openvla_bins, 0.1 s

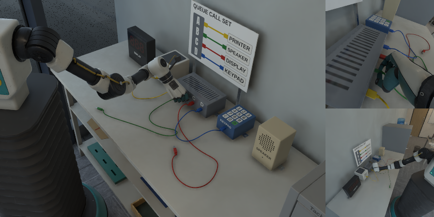R 104 -47 1722, 28 54 79, 57 57 -59, 0, tips 16 34 106, 19 55 108, 7 45 63, -10 43 56, -22 42 51. Base. Camera 1119, 0 -76 -65

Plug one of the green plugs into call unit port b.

128 128 128 129 129 128 0 128 128 128 128 128 128 128 128 128 128 128 128 128 128 128 128 128 128
